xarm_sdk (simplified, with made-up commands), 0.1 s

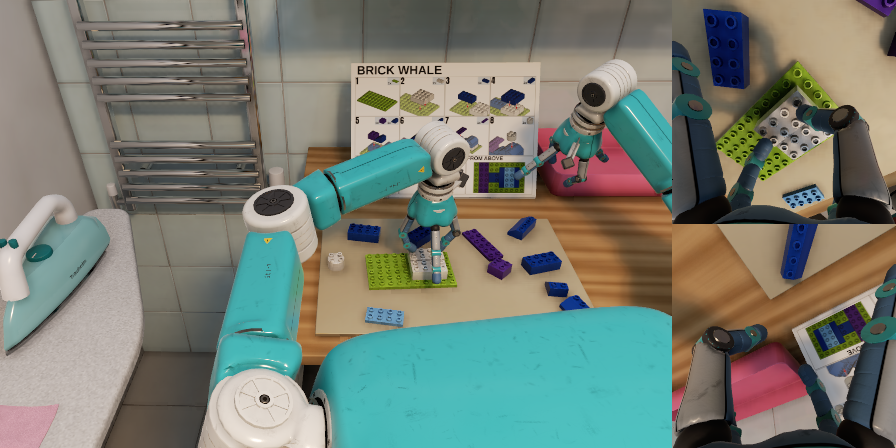R 603 -322 136, 35 -2 -94, 93 13 34, 46, tips 0 -29 124, 96 0 109, 0 30 123, -93 0 112. L 503 -31 56, 10 0 -100, -9 -100 -1, 36, tips 0 24 123, 93 0 111, 0 -25 123, -94 0 110. Base. Camera -261 229 667, 81 -10 -58, -13 -99 -1
right.set_servo_cartesian([603.1, -322.0, 136.1, 160.0, 3.8, 96.7])
right.set_gripper_position(308)
right.move_thumb(0.0, -29.5, 123.5)
right.move_index(95.7, 0.0, 109.1)
right.move_middle(0.0, 29.5, 123.3)
right.move_ring(-92.7, 0.0, 111.7)
left.set_servo_cartesian([503.0, -31.4, 56.4, -179.7, -5.5, -5.3])
left.set_gripper_position(244)
left.move_thumb(0.0, 24.1, 123.3)
left.move_index(93.1, 0.0, 111.3)
left.move_middle(0.0, -25.5, 123.1)
left.move_ring(-94.3, 0.0, 110.3)
base.move(0.0, 0.0, 0.0)

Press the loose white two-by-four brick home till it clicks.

right.set_servo_cartesian([603.0, -322.0, 136.2, 160.0, 3.8, 96.7])
right.move_thumb(0.0, -29.7, 123.6)
right.move_index(96.7, 0.0, 108.5)
right.move_middle(0.0, 29.9, 123.4)
right.move_ring(-96.2, 0.0, 108.4)
left.set_servo_cartesian([503.1, -31.2, 56.2, -179.9, -4.3, -5.3])
left.set_gripper_position(185)
left.move_thumb(0.0, 19.1, 123.3)
left.move_index(96.0, 0.0, 108.5)
left.move_middle(0.0, -20.4, 123.1)
left.move_ring(-96.7, 0.0, 108.0)
base.move(-0.1, 0.0, 0.0)
